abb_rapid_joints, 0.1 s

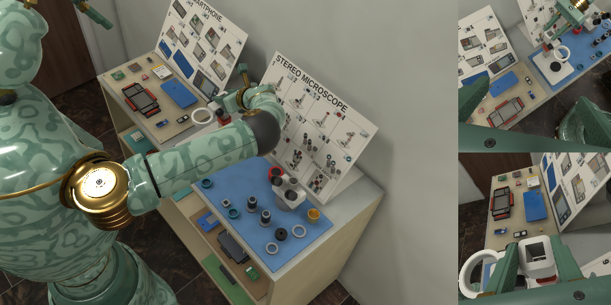R joints 101 29 -130 73 -4 37 -109, 594 -82 220, 20 79 -57, 97 -24 0, 40. L joints 93 54 -50 118 130 -106 -143, 453 175 496, 40 -46 -80, -85 -50 -14, 110. Torso joints 367. Base. Camera -123 -657 1139, 48 37 -80, 61 -79 0
T_ROB_R: MoveAbsJ [100.7,28.5,-130.3,72.7,-4.2,36.9,-109.4], vmax, fine, tool0;
T_ROB_R: g_MoveTo 39.9;
T_ROB_L: MoveAbsJ [92.9,53.7,-50.5,117.7,129.6,-106.3,-142.9], vmax, fine, tool0;
T_ROB_L: g_MoveTo 110.0;
Set_torso [367.4];
Set_base [0.0,0.0,0.0];

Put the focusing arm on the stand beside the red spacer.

T_ROB_R: MoveAbsJ [100.1,28.3,-130.1,72.1,-4.3,37.2,-109.5], vmax, fine, tool0;
T_ROB_R: g_MoveTo 29.6;
T_ROB_L: MoveAbsJ [92.9,53.7,-50.5,117.8,129.6,-106.3,-142.8], vmax, fine, tool0;
